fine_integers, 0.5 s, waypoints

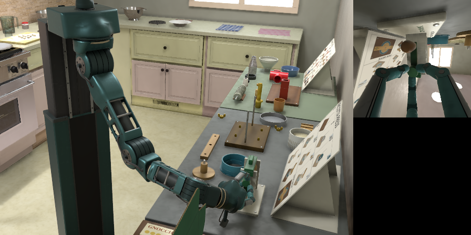R 563 275 961, -33 93 -16, -83 -20 52, 19, tips 0 -17 153, 16 9 152, -16 9 152. Base. Camera 1284 -557 1658, -73 55 -40, 60 80 2
56265,27504,96072,-13200,16441,16976,1920,0,-1662,15264,1597,922,15163,-1615,932,15250,0,0,0

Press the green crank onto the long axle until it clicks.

55469,28550,96014,-13201,16437,16986,378,0,-122,14467,-748,75,13812,743,128,13992,10,0,-9
